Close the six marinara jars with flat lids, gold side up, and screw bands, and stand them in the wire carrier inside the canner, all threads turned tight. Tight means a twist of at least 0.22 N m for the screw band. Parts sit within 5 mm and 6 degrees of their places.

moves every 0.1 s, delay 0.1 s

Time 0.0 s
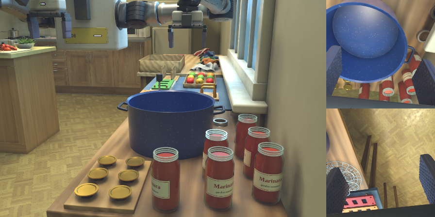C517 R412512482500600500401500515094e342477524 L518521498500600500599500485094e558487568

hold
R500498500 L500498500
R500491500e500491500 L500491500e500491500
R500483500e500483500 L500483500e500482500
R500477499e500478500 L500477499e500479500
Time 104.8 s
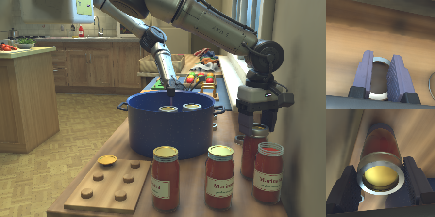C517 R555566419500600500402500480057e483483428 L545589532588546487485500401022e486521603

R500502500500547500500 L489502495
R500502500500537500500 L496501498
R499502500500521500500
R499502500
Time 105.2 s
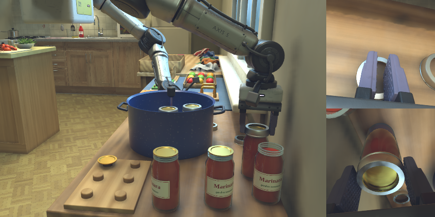C517 R556566419500600500406500533057e483483428 L542589531588546487485500401012e485522602

R499502500500501500500
hold
L500497500
L499492500
L494487501e506492507
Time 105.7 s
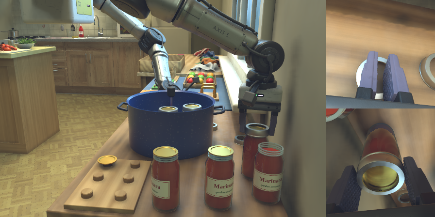C517 R556566419500600500406500535057e483483428 L542588530588546487485500401012e486522603

L488482502
L490473502
L494463500500501499500
L493451497498506496500
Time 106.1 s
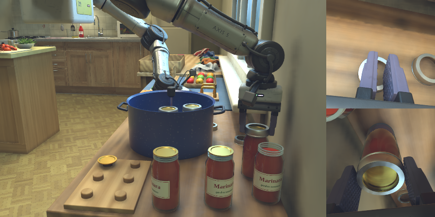C517 R556566419500600500406500535057e483483428 L539578531588546486485500401012e489516609

L487444495496511494540
L479445494496514493540e512474524
L471450491496515492540e509478520
L461458489495515491540e504487515
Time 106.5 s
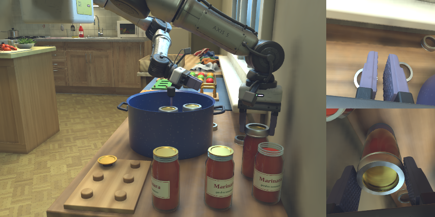C517 R556566419500600500406500535057e483484428 L532555529588537469468497405019e494506619

L453466488494515491540e500495510
L446475486494515490540e498502504
L441483485495516490540
L437491483495516490536
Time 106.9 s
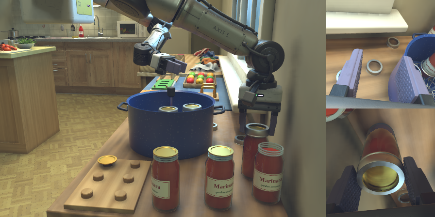C517 R556566419500600500406500535057e483484428 L510541523583521448447496415055e494506622

L437496484494515489500e491520489
L436498484494515490500e491520485
L438498485495513491500e490521482
L449499489497508494500e489520482
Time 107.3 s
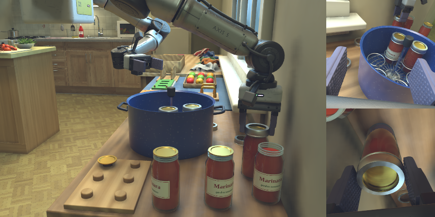C517 R556566419500600500406500535057e483484428 L483539517571505429429499429087e489515616

L463500492498504497500e490517485
L480500496
hold
hold
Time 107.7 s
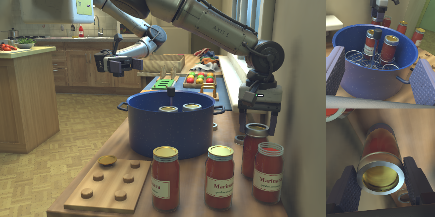C517 R556566419500600500406500535057e483483428 L469539514567500426426500433087e487520612

hold
hold
R498489500500498500500e499488494
R497475501500494500500
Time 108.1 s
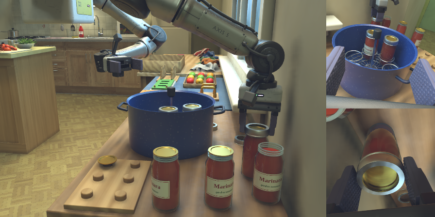C517 R555565419500600499406500534057e483482427 L469539514567500425425500433087e487520612

R497459501500479500500 L500500499
R495451503500462500500
R493455505501452500500e485472480
R491465507501448500500e486477484
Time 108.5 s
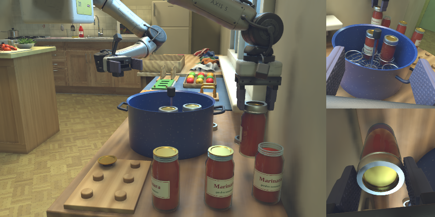C517 R552546421500600500403500476057e477470418 L469539514567500425425500433087e487520612

R488470508500447500500e486482486 Le500500499
R487472509500447500500e484485485
R485474511500447500500e484487486
R482477513500447500500e485489487
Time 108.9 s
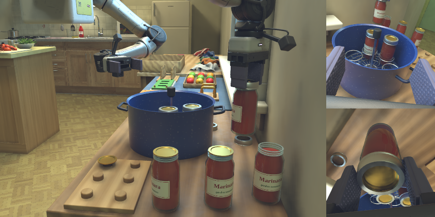C517 R546536425500600500442500418057e470463412 L469539514567500425425500433087e487520612

R480480514500447500500e483489487
R479483515500448500500
R477486515500448500500
R476488516500447500500
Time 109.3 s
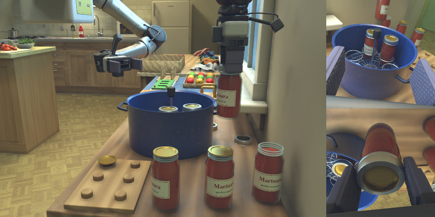C517 R537528432501600500518500402057e462460406 L469539514567500425425500433087e487520612

R475491517500447501500e485495491
R476493517500447501500e486495492
R476495517500447500500e486498492
R475497517500447500500e487499493
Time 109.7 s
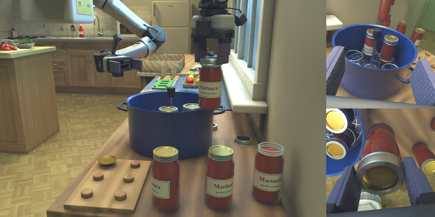C517 R526526439501600500584499445057e456458402 L469539514567500425425500433087e487520612

R474498517500448500500e490499495
R475499517500448500500
R475499518500447500500
R475499517500447501500 L500500497
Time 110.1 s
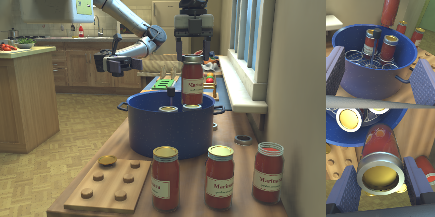C517 R515526447501600500598499522057e451459400 L469539514567500425425500433087e487520612

R474498517500447501500e494499498 L500500486
R475499517500447500500e492498496 L501500473
R475498517500447500500e495500498 L504500457500501500500
R473498517500448500500e494501498 L508500445
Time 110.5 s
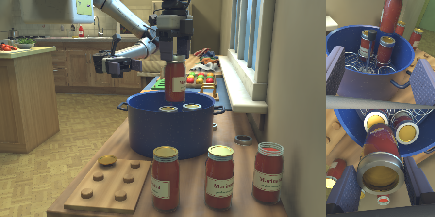C517 R503526455500600500551500586057e448459398 L470539503566500425425500434087e486521602

R470499520501449500500e495499498 L515500441500502500500
R466499523500452500500 L521500442
R468499522500467500500 L527499445500501501500
R474499518500483501500 L530500449500501501488
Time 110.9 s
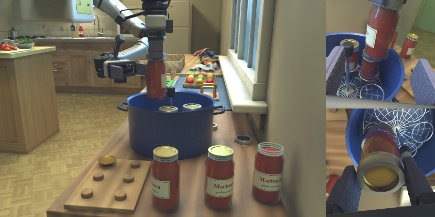C517 R490526464500600500487500599057e447459398 L478539477565500424424500435087e485519583

R485499510 L528499459e501490470
R496499503500499500500 L524500470500500500460
R500498500 L514500484501500500460
L505500495501500500460
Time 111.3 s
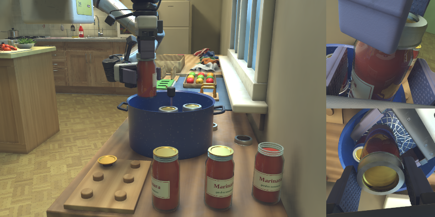C517 R486525467500600500481500598057e447460398 L488539464565500424424500435072e484516573

L501500501500500500460
L500500501500500500460
L500500500500500500490
R501499500501503500500 L499500500500500500490
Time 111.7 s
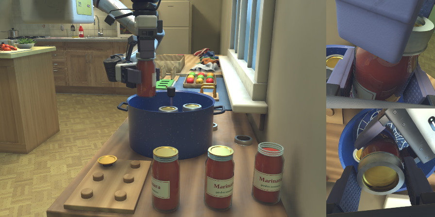C517 R485525467499600500482500598057e447460398 L488539464565501424424500435059e485516573

R501499500501515500500e500498501 L499500500500500500490
R501499500500530499500
R501499500500543499500
R501499500500551500500
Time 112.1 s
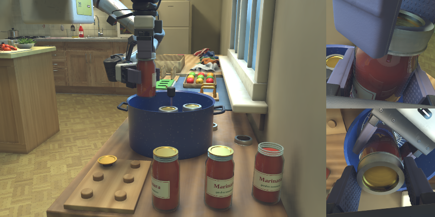C517 R485526467499600500531500595057e447460398 L488539464565501424424500435059e485516573

R501499500500554500500e500500500
R501499500500555499500
R501499500500555499500
R501499500501555499500e498501500
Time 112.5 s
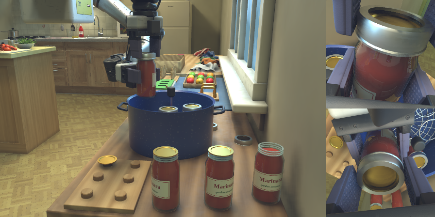C517 R485526467500600500586500551057e447461398 L488539464565501424424500435059e485516573

R501499500500555499500
R501499500500555499500
R501499500500555499500
R501499500500555499500e500500501
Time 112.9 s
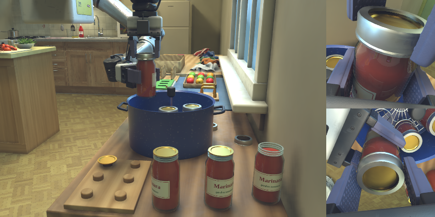C517 R485526467500600500596500470057e446462398 L488539464565501424424500435059e485516573

R501499500500555499500
R501499500500555499500
R501499500500555499500e499501499
R501499500500555499500
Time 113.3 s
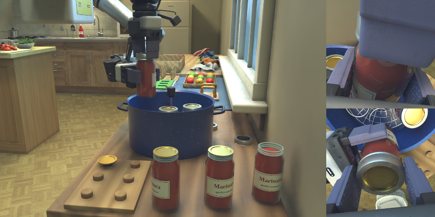C517 R485526467500600500543500410057e446462398 L488539464565500424424500435059e485516573

R501499499500555499500
R501499500500555499500e500501499
R501499500500555500500
R501499500500555500500
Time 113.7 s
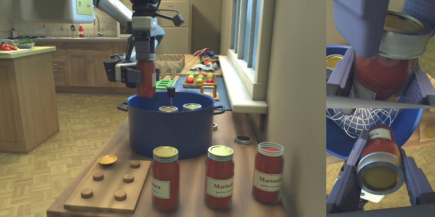C517 R485526467500600499462499408057e446463398 L488539464565501424424500435059e484516573

R501499500500555499500e500501500
R501499500500555499500
R501499500500555499500
R501499500500554500500e500499499
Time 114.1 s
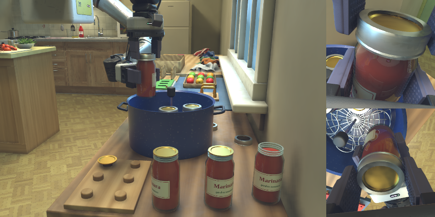C517 R485526467499600499406499466057e446464398 L488539464565501424424500435059e485516573

R501499500500547499500
R501499500500537499500
R501499500501523499500
hold
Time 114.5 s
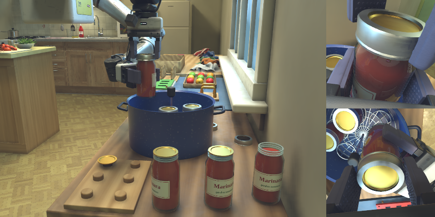C517 R486526467500600500402500518058e446464397 L488539464564501423423500436059e485516573

R501499500500502500500
hold
L500499500500499499515
hold
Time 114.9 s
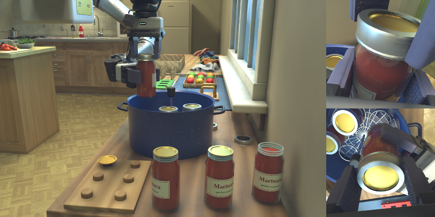C517 R486526467500600500402500519057e446464398 L488539464564501423423499436059e485516573

hold
hold
R500499500500500500500
hold
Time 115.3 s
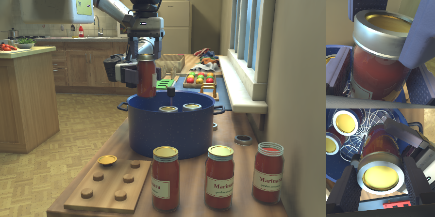C517 R486527467500600500402500521057e446464398 L488539464564500423423500436074e485516573

L499500502500500500512
L493500509
L485500520
L477500532500499500500
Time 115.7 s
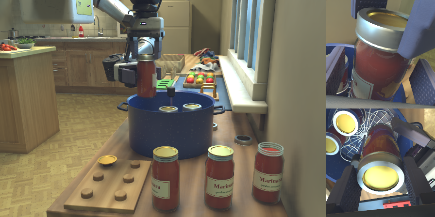C517 R486527467500600500402500521057e446464398 L485539468564501423423500436086e485517576

R500500500500498500500 L473500542500498500500e500510527
R500506500500488500500 L473500547500496500500e499511529
R500514500500476500500 L476500550499494500500e496513529
R500518500500464500500 L480500551499493500500e494513531
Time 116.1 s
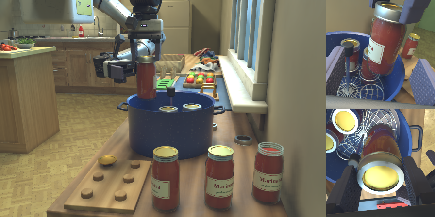C517 R486530467500600500400500502057e447465398 L473539488568500427427500432086e485522589

R500517500500456500500 L485500549500493500500e494510531
R500517500500452500500 L491500540500494499500e496506527
R500517500499452500500 L496500529e499503521
R500516499499451500500 L499500515500499500500e500501512
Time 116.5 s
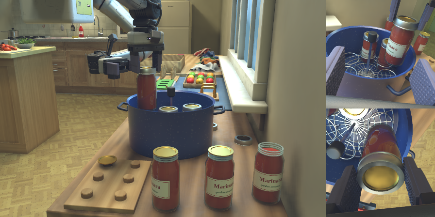C517 R486538467500600499422500437057e449467399 L469539506574500433433500426086e483525601

R501516500500451500500
R501517499500451500500e506502503
R500517499500453500500e507501504
R500517500500464500500e507502504
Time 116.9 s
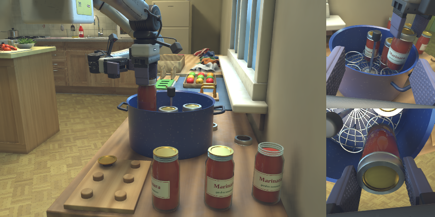C517 R486546467501600500484500401057e451468400 L469539507574500433433500426086e483525602

R500519500500477500500
R500518500500489501500
R500515500
R500511500 L500500500
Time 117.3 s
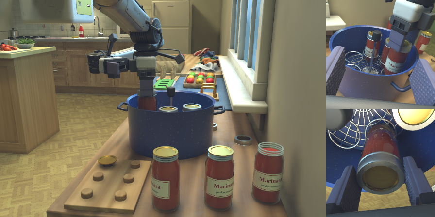C517 R486556467500600500506500400057e454471402 L469539507574500433433500426086e483524602

R500509500
hold
R500500499
hold
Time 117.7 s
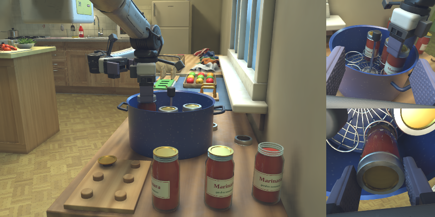C517 R486558467500600500505500400057e455473402 L469539507574500433433500426086e483525602

hold
hold
R501506500
R501513500
R500513501
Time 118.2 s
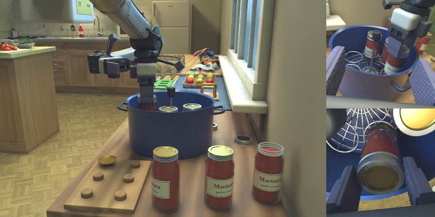C517 R486560467500600500505500400057e456474403 L469539507574500433433500426086e483525602

R500510500
R500506500
R500504500500500500510
R501502500
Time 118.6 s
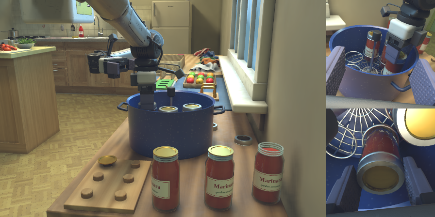C517 R486564467500600500506500400057e457476404 L469539507574500433433500426086e483525602

hold
hold
hold
hold
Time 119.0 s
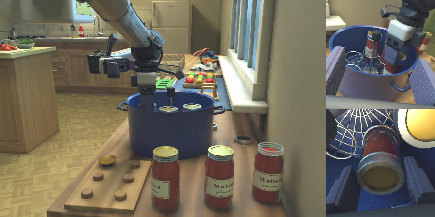C517 R486565467500600500506500400067e457476404 L469539507574500433433500426086e483525602

R500497500500500500503
R501484501500499500500
R503468504500498500500e498485497
R511458513500493500500e508480502
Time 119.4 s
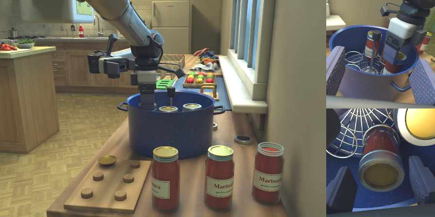C517 R486560468500600500506500400070e456473403 L468539507574500433433500426086e483525602

R520456523500487500500e521480511
R530468535500482500500e537484523
R536484544500479500500
R539495548500477500500
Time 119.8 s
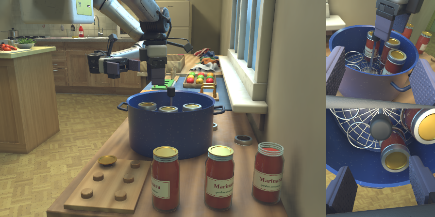C517 R496544479500600500528500404070e471466412 L469539507574500433433500426086e483524602

R540499548500476500500
R540501548500477500500
R540502548500477499500e538500551
R539506548500477499500
